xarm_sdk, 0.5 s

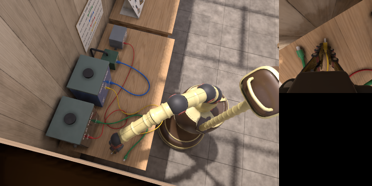R 485 611 26, 4 16 -99, 96 -26 0, 13. Base. Camera 347 668 1454, 11 -35 -93, -90 -43 5
arm.set_servo_cartesian([485.5, 610.7, 26.0, -179.7, -9.7, 74.7])
arm.set_gripper_position(87)
base.move(0.0, 0.0, 0.0)

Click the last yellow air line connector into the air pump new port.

arm.set_servo_cartesian([505.5, 540.4, 93.3, -180.0, -13.0, 66.8])
arm.set_gripper_position(0)
base.move(0.1, 0.1, 0.0)
